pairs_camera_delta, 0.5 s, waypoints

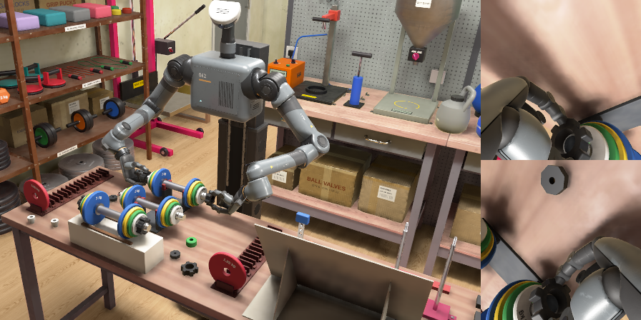R -386 69 1885, 88 24 -42, -14 96 25, 24, tips 16 17 123, 26 70 125, 6 45 64, -14 42 57. L -101 146 1752, -88 -24 40, -7 -78 -62, 24, tips 17 -17 123, 26 -70 125, 6 -45 63, -13 -42 57. Base. Camera 972, 5 -90 -43

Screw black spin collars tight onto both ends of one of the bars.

R: position x=+7 y=+2 z=-4 rotation rx=+0.2 ry=-0.1 rz=+0.4 grip=-16 thumb thumb_x=+1 thumb_y=+7 thumb_z=-1 index index_x=-1 index_y=-8 index_z=-2 middle middle_x=+0 middle_y=+0 middle_z=+0 ring ring_x=+0 ring_y=+0 ring_z=+0 | L: position x=-7 y=-2 z=+3 grip=-16 thumb thumb_x=+1 thumb_y=-9 thumb_z=-1 index index_x=-1 index_y=+9 index_z=-2 middle middle_x=+0 middle_y=+0 middle_z=+0 ring ring_x=+0 ring_y=+1 ring_z=+1 | base forward=+0 left=+0 turn_left=+0.0
